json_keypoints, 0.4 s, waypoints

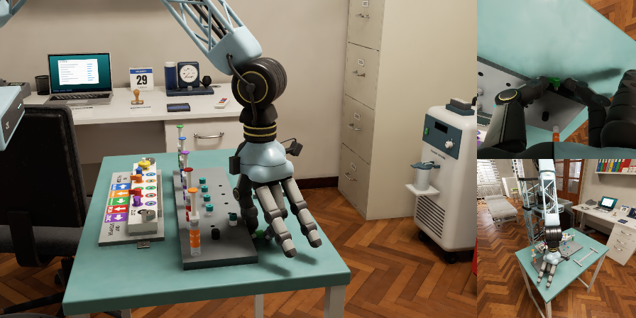R 662 -429 27, 1 -1 -100, 32 -95 1, 28, tips 0 -27 176, 30 121 160, 0 25 178, -30 124 157. Camera 394 -1228 466, 25 91 -34, 96 -27 -1
{"arm": {"points": [660.8, -428.4, 146.9, 653.9, -406.3, 26.7, 669.2, -452.3, 27.1], "thumb": [0.0, -26.8, 176.1], "index": [30.3, 121.4, 160.0], "middle": [0.0, 24.9, 178.4], "ring": [-30.3, 124.3, 157.4]}}

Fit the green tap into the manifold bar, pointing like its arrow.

{"arm": {"points": [660.4, -427.9, 148.8, 653.5, -405.8, 28.5, 668.9, -452.1, 29.0], "thumb": [0.0, -26.9, 176.3], "index": [30.3, 125.6, 156.0], "middle": [0.0, 24.8, 178.6], "ring": [-30.3, 125.3, 156.4]}}
